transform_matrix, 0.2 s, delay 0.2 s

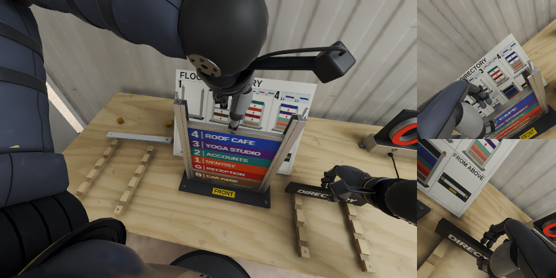R 453 -210 59, 0 0 -100, 98 20 0, 24, tips 15 27 124, 24 66 125, 6 67 125, -10 40 66, -21 39 60. L 382 81 295, 0 -2 -100, -99 -14 1, 28, tips 15 -25 124, 23 -68 125, 6 -68 125, -10 -38 65, -21 -39 57. Base. Head 23 50. Camera 121 30 543, 59 25 -76, 39 -92 0
right matrix: -0.196 0.981 -0.001 0.453 0.981 0.196 0.000 -0.210 0.000 0.000 -1.000 0.059; gripper: 0.024; thumb: 0.015 0.027 0.124; index: 0.024 0.066 0.125; middle: 0.006 0.067 0.125; ring: -0.010 0.040 0.066; little: -0.021 0.039 0.060
left matrix: 0.144 -0.990 -0.003 0.382 -0.989 -0.144 -0.017 0.081 0.016 0.006 -1.000 0.295; gripper: 0.028; thumb: 0.015 -0.025 0.124; index: 0.023 -0.068 0.125; middle: 0.006 -0.068 0.125; ring: -0.010 -0.038 0.065; little: -0.021 -0.039 0.057
base: 0.000 0.000 0.000
head: 0.402 0.868

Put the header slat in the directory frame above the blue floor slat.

right matrix: -0.196 0.981 -0.001 0.453 0.981 0.196 0.000 -0.210 0.000 -0.001 -1.000 0.060; gripper: 0.015; thumb: 0.015 0.031 0.124; index: 0.024 0.060 0.126; middle: 0.006 0.061 0.125
left matrix: 0.144 -0.990 -0.004 0.382 -0.989 -0.144 -0.016 0.080 0.015 0.006 -1.000 0.294; index: 0.024 -0.068 0.125; middle: 0.005 -0.067 0.125; ring: -0.010 -0.039 0.066; little: -0.021 -0.038 0.059
